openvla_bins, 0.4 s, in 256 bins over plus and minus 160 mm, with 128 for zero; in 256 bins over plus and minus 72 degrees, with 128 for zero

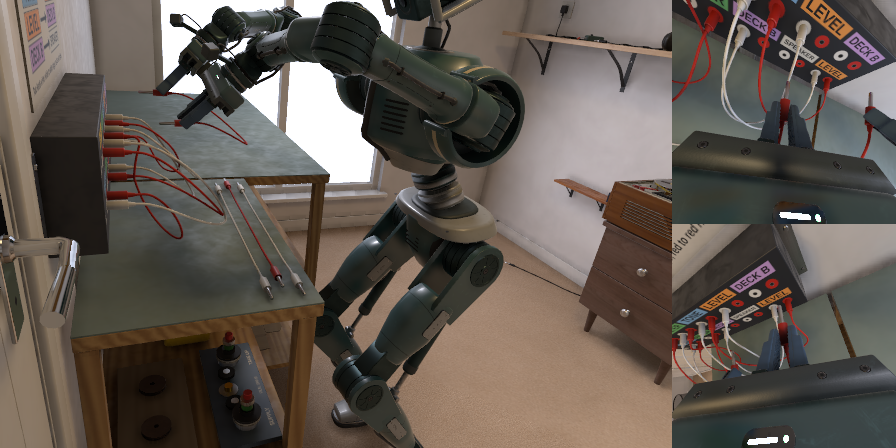R -381 -298 1059, -66 74 -14, -35 -14 93, 12. L -303 -211 969, -79 60 13, -39 -65 64, 12. Base. Camera 448, 11 -91 -41

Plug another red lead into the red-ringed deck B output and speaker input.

102 143 118 127 123 126 1 77 152 141 128 131 131 1 128 128 128
